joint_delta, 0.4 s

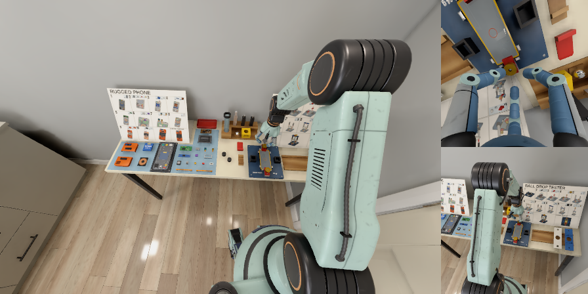R joints 11 36 102 2 34 -37, 480 -95 85, 0 0 -100, 91 42 0, 35, tips 0 -26 146, 21 13 146, -22 13 146. Torso joints 286. Base. Camera 42 202 744, 54 -6 -84, -11 -99 0

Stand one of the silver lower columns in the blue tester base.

R434514356481609718498t500501501i500499501m500500501 B500500500
